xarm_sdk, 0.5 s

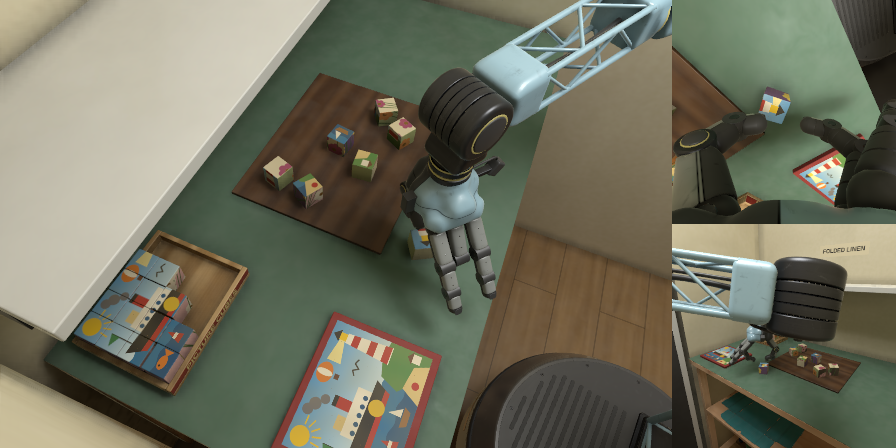R 574 35 63, -3 1 -100, -85 52 3, 40, tips 0 -33 158, 30 125 157, 0 31 160, -30 124 157. Camera 482 459 738, 29 -45 -84, -83 -56 1
arm.set_servo_cartesian([574.0, 35.3, 62.7, 178.2, -0.6, -121.4])
arm.set_gripper_position(226)
arm.move_thumb(0.0, -33.2, 157.5)
arm.move_index(30.3, 124.6, 157.0)
arm.move_middle(0.0, 30.6, 159.9)
arm.move_ring(-30.3, 124.3, 157.2)

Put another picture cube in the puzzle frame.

arm.set_servo_cartesian([576.9, 32.6, 62.2, 178.2, -1.5, -167.7])
arm.move_thumb(0.0, -32.5, 157.6)
arm.move_index(30.3, 125.4, 156.0)
arm.move_middle(0.0, 31.0, 159.8)
arm.move_ring(-30.3, 124.2, 157.9)
